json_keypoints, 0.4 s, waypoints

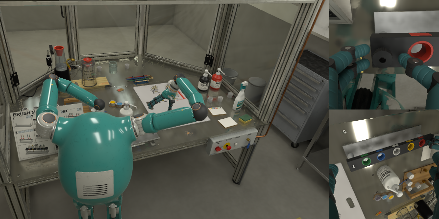R 244 -380 343, 4 41 -91, -20 90 39, 126, tips 0 -75 146, 12 74 147, -12 74 147. L 261 -11 125, 0 0 -100, 22 -97 0, 39, tips 0 29 146, 12 -27 147, -12 -28 147. Base. Camera -1117 -80 1334, 79 -19 -58, -16 -98 11
{"right": {"points": [238.4, -429.2, 452.1, 258.2, -445.9, 314.0, 229.0, -314.7, 371.3], "thumb": [0.0, -74.9, 145.6], "index": [11.5, 73.7, 146.7], "middle": [-11.5, 73.7, 146.7]}, "left": {"points": [260.5, -10.6, 244.7, 267.2, -39.4, 124.7, 253.9, 18.2, 124.7], "thumb": [0.0, 28.5, 145.5], "index": [11.5, -27.4, 146.6], "middle": [-11.5, -28.0, 146.7]}, "base": [0.0, 0.0, 0.000]}

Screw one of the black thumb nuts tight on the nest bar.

{"right": {"points": [238.8, -427.8, 452.7, 257.6, -446.4, 314.7, 229.7, -314.2, 370.5], "index": [11.5, 73.6, 146.8], "middle": [-11.5, 73.6, 146.8]}, "left": {"points": [263.7, -9.8, 244.5, 274.4, -21.4, 124.5, 251.6, 1.7, 124.6], "thumb": [0.0, 25.0, 145.5], "index": [11.5, -24.0, 146.7], "middle": [-11.5, -24.4, 146.7]}, "base": [-0.4, -0.1, 0.000]}
